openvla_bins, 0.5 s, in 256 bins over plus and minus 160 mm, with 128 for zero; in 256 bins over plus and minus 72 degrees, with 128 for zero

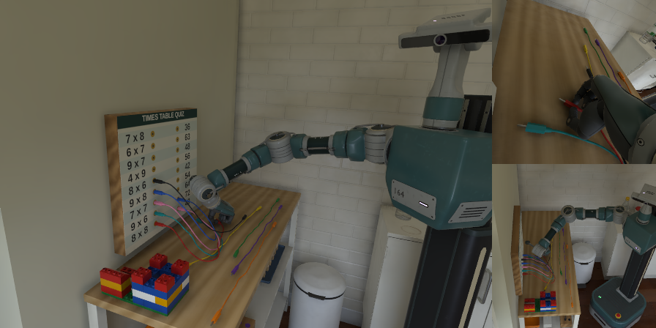R -105 234 1100, -19 88 44, 81 -11 57, 0, tips 18 36 105, 19 57 107, 6 44 66, -10 40 59, -21 40 53. Base. Camera 511, 5 -96 -26

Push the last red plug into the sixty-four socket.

132 115 123 128 128 128 0 126 121 133 126 134 133 128 129 126 127 129 127 127 130 126 128 128 128
